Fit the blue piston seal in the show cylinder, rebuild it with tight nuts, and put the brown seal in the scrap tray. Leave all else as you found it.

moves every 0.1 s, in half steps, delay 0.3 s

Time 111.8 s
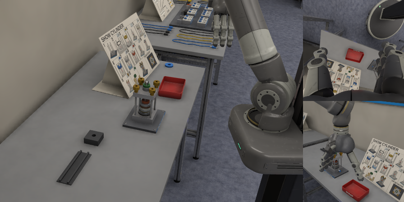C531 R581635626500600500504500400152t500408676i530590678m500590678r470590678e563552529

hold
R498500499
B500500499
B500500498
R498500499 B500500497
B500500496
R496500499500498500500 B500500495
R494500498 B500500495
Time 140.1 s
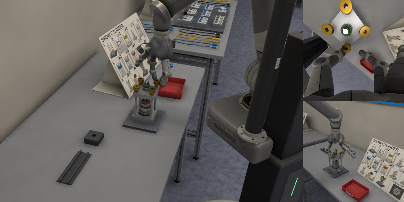C531 R516662568500600500453500588034t500469677i530625657m500526678r470625657e581538519

R481498474500582500500t500503499
R482498490500596500500t500498500
R492498497500598500500e489502488
R500500500500580500500t500498501m500495500e493502489
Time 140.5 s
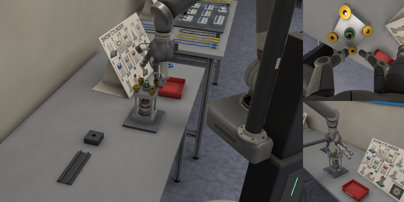C531 R514662560500600500499500600028t500475675i530625657m500526678r470625657e585538518

R501500498500540500500t500498501
Rm500495500
R502500501m500495500
Rt500502500i500499501m500496499r500499501
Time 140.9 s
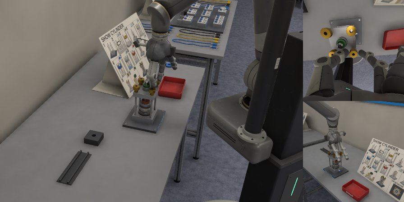C531 R514662560500600500544500590027t500473676i530625657m500523678r470625657e584538517

Rt500506498i500495505m500492497r500495505
Rt500509497i500493506m500487495r500493506
Rt500508497i500493506m500487495r500493506
Rt500508498i500492506m500486495r500492506
Ri500492506r500492506
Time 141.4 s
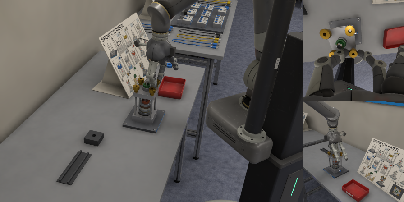C531 R514662560500600500544500590022t500475675i530623659m500520678r470623659e584538517

Ri500492506r500492506
Ri500492505r500492505
Ri500492505r500492505
hold
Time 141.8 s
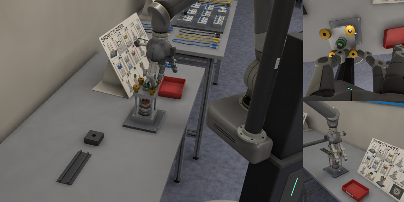C531 R514662560500600500544500590020t500477675i530612667m500520678r470612667e584538517

Ri500493504r500493504
R500500500500480500500
R500500500500440500500
R500498500500412500500i500497501r500497501
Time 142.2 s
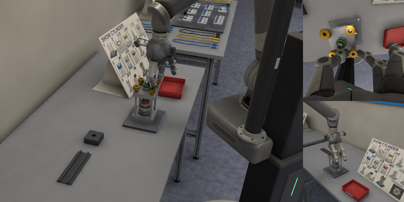C531 R514662560500600500544500590020t500477675i530604672m500520678r470604672e584538517

R500498500500402500500
R501500498500400500500i500497501r500497501
R501500498500400500500i500496501r500496501
R500498500500402500500
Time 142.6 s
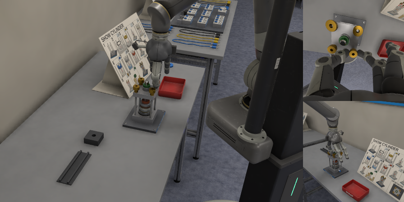C531 R514662560500600500496500600020t500476675i530599675m500520678r470599675e585538518

R500500500498402499500
R500500500500402500500
R502500501500402500500e499498497
R502498501501420498500
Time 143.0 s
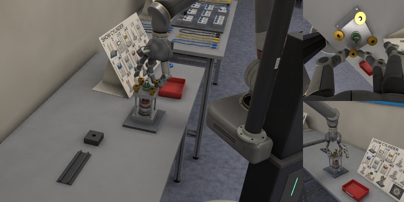C531 R514662560500600500427500569020t500477675i530594676m500520678r470594676e585538520

R500500500501460498500
hold
hold
hold
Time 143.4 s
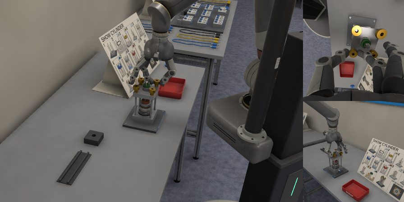C531 R514662560500600500401500511020t500477675i530594676m500519677r470594676e585537520

R500492500
R500484500
R502478501
R501474498
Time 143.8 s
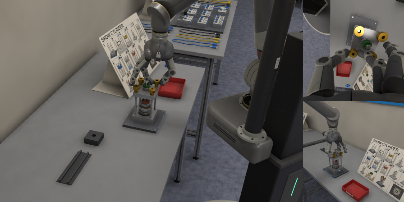C531 R514662560501600500401501510020t500477675i530594676m500520678r470594676e585537520

R497454484
R493438466
R487450428
R478476393
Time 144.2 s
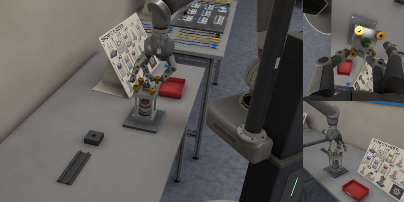C531 R513654559500600500401500510020t500476675i530594676m500519677r470594676e591536521

R475508379
R478536382
R481566396
R484590414
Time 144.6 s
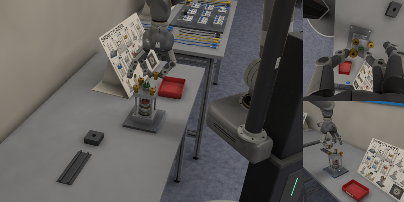C531 R510647541500600501401500510020t500476675i530594676m500519677r470594676e596536521

R488608437
R492618457e421522453
R496614475e422526456
R498600487e429528467
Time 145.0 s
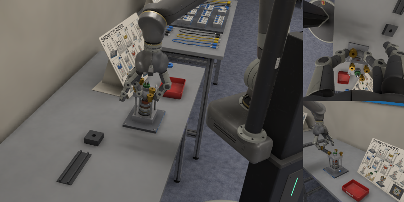C531 R506664520501600501401501510020t500476675i530594676m500519677r470594676e584538513

R501576498
R501550503
R501524503
hold
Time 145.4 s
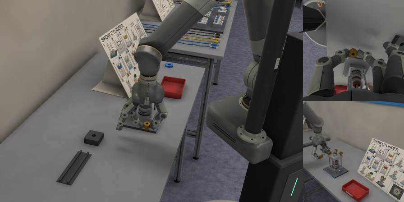C531 R505687514502600501401502510020t500476675i530594676m500519677r470594676e568544505

hold
R500500500499500502500
hold
hold
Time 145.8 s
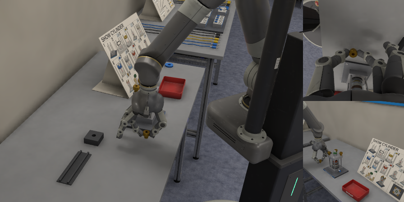C531 R505692515501600500401501510020t500476675i530594676m500519677r470594676e565545505

R500516500
R500532500
R500534500
R501524503t500506498m500490497
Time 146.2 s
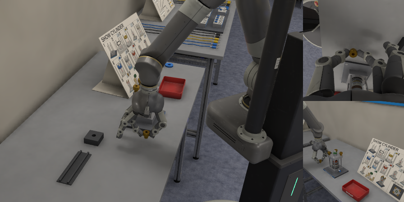C531 R505693514500600500401500510020t500476675i530594676m500519677r470594676e564545504

R502512501t500502499m500497499
Rt500499500m500501500
R500500500t500498500m500502500
Rt500497500m500503500
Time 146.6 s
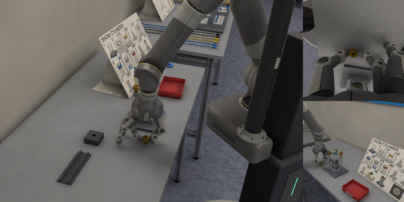C531 R505699515500600500401500510020t500476675i530594676m500520678r470594676e560548504

Rt500496500m500504500
Rt500494500i500514493m500507500r500514493
Rt500496500i500517491r500517491
Ri500521488r500521488
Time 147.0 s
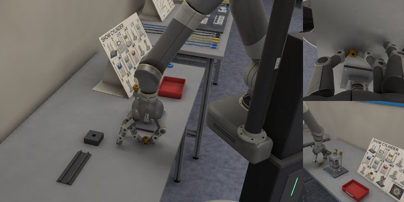C531 R505699515500600500401500510027t500473675i530594676m500523678r470594676e560548504

Ri500515490r500515490
Ri500512491r500512491
Ri500508493r500508493
hold
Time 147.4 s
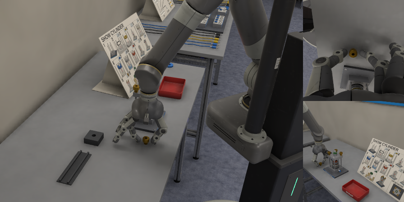C531 R505699515500600500401500510036t500469675i530614666m500528678r470614666e560548504

Ri500503497r500503497
hold
R500496500
R500474500
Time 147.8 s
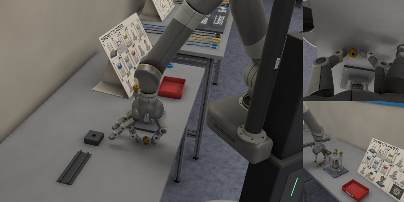C531 R505699515500600500401500510036t500469675i530624657m500529678r470624658e560548504

R500446500500502500500t500499500
R499424502500512500500t500502500i500499501m500495499r500499501
R498414506500526500500i500501500m500497500r500501500
R497408509501536498500t500502500i500500501m500497500r500500501
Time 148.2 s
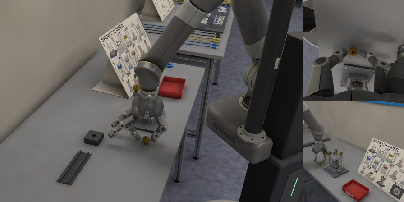C531 R505693514500600500401500511036t500469675i530624657m500529678r470624657e565545505

R492404516501542498500t500505499i500495504m500493498r500495504
R484408526501546498500t500501500i500499501m500499500r500499501
R480414538501548498500t500504499i500499501m500494498r500499501
R474426550501550498500t500499501i500505496m500504502r500505496
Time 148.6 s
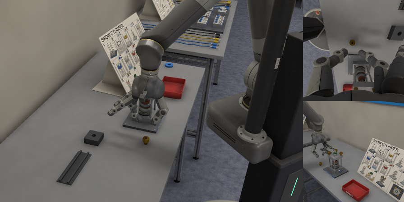C531 R504670517499600500408499540027t500472675i530621660m500523677r470621660e580539510

R467438563501550498500
R459454575499546497500e471506492
R456472582500544500500i500503498m500502500r500503498e452512485
R458498578500538500500e441518486
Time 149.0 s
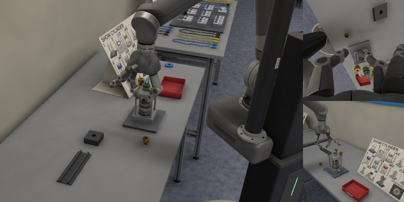C531 R497654530500600500429500571029t500472676i530623659m500525678r470623659e584538513

R465520568500530500500
R479536541502518501500i500501499r500501499
R493540513
R503534499
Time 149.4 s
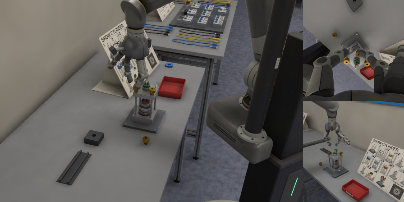C531 R490654544500600499449501586031t500472676i530624657m500526678r470624657e571542511

R503524499
R500514500
R500504500500500500500
hold
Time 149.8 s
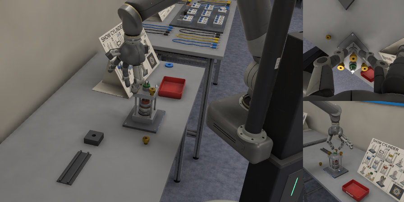C531 R489662546500600500451500587031t500472676i530625657m500526678r470625657e567544510

hold
hold
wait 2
R486500529
R473500552
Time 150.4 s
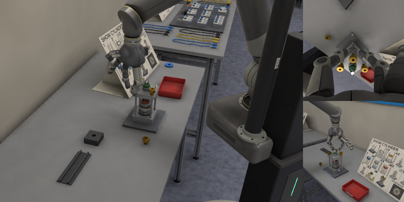C531 R489662546500600500451500587031t500472676i530625657m500526678r470625657e566544510

R491500531
R522500499
R542498496
R550500513
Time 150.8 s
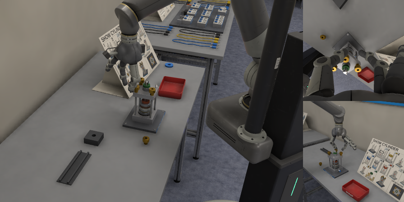C531 R485662552501600500451501587031t500472676i530625657m500526678r470625657e562546511

R548500525
R538500520t500507498
R529500489t500508498
R523500459
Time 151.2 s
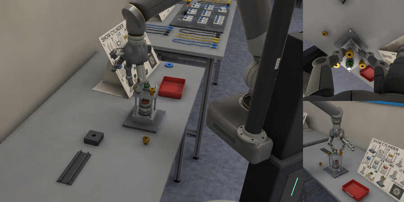C531 R494662553500600500451500587037t500466677i530625657m500526678r470625657e569542513

R506498458t500501500
R487500470
R473502476
R469500468m500494499
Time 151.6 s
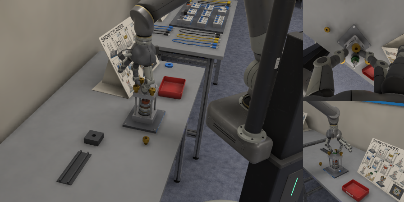C531 R499662548500600500451500587032t500473675i530625657m500528678r470625657e575540513

R478500460m500490498
R485500471m500487497
R467500533m500486497e458518492
R447500590e428530505
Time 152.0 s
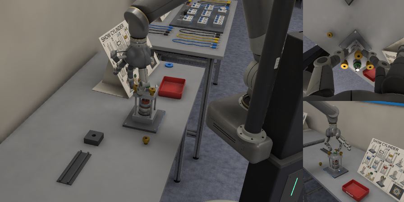C531 R493662541500600500451500587036t500473676i530625657m500532679r470625657e572542511

R472502567m500501500e458516511
R515502512m500504501
R542496494
R551500512t500499500
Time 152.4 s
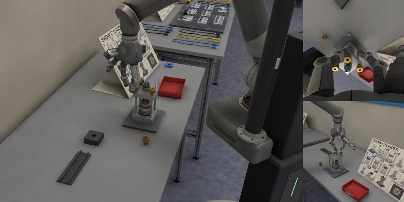C531 R485663552501600499451501587026t500472676i530625657m500521677r470625657e562546511

R548500525
R539500522
R529500489t500507498
R523500459t500505499
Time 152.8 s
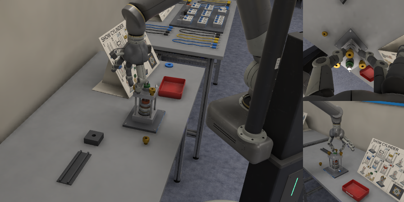C531 R494662553500600500451500587035t500466677i530625657m500525678r470625657e569542513

R506498458t500502500
R487500470
R471502473t500499501
R467502467t500499500
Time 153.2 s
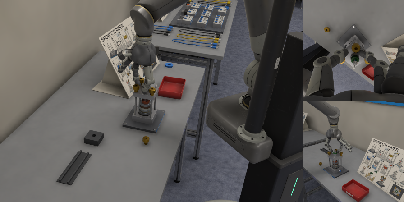C531 R499662548500600500451500587032t500473676i530625657m500528678r470625657e575540513

R480500461m500491498
R487500470m500488498
R467500533m500487497
R447500590m500490498e428532505
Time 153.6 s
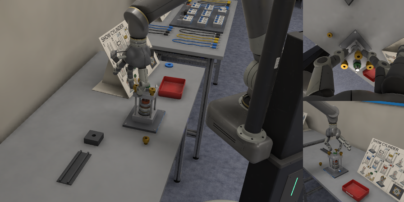C531 R493662542500600500451500587039t500472676i530625657m500534679r470625657e572542511

R472502567m500499500
R516500510m500503501
R542496496m500504501
R549500513
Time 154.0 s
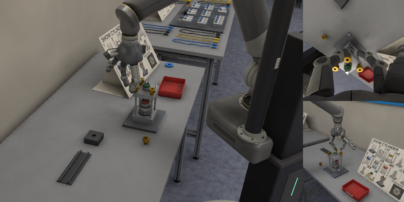C531 R485663552501600499451501587027t500472676i530625657m500521677r470625657e562546511

R546500525t500503500
R539500522t500507499m500501500
R531500490t500508498
R523500457t500506499
